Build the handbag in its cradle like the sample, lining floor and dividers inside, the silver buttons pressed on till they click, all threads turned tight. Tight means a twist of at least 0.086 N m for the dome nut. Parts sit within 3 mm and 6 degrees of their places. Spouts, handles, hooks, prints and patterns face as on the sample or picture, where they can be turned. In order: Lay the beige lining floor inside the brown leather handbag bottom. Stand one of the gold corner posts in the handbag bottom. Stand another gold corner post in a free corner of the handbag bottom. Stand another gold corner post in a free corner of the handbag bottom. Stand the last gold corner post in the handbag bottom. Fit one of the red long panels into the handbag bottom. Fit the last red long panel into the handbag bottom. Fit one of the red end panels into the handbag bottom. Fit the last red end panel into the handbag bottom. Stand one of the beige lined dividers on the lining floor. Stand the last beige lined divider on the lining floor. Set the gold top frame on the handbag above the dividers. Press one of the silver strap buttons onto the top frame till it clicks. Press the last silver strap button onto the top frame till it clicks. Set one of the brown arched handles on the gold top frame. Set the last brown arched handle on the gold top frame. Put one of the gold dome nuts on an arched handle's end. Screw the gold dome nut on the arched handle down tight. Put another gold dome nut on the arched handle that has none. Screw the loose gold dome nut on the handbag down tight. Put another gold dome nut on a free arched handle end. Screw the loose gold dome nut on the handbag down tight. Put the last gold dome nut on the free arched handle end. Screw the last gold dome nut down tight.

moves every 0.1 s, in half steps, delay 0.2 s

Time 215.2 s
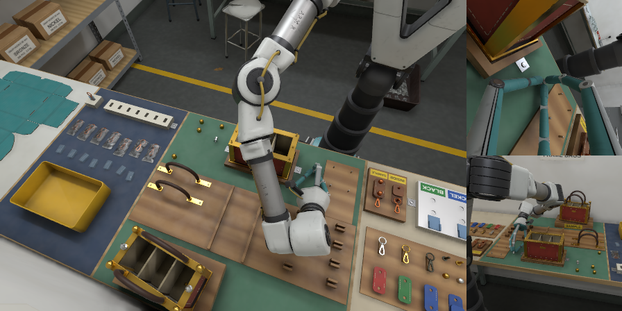C558 R557679346527550582590457497006t500490699i507504700m491505699e509600360

Rt500493500i504503499m495503500
Rt500489501i511506500m489506502
R501498501501500501500t500491501i511507501m490506502
Ri507504501
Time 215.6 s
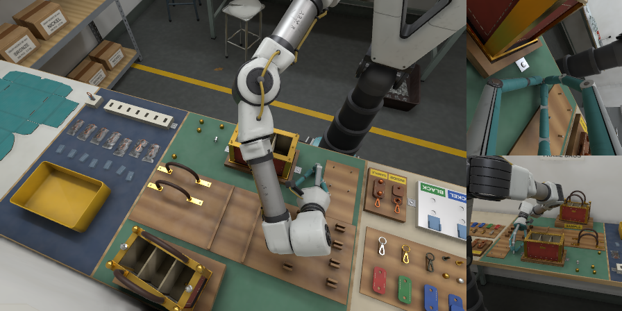C558 R557679346527550582590457497010t500487698i508505699m490505698e509600360

R503498503499500501500i502501500
R503496503492500503500
R503492506480500507500
R503488508461500513500
